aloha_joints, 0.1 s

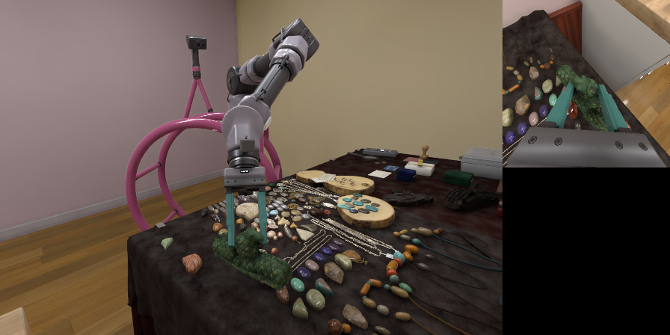R joints 54 75 -48 79 107 36 91, 357 -920 117, 12 -65 -75, -98 -18 -1, 47. Camera 430 -1328 374, -14 95 -28, 99 14 -3
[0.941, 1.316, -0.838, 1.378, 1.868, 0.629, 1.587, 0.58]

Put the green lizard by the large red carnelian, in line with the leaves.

[1.008, 1.362, -0.830, 1.297, 1.849, 0.621, 1.607, 0.46]
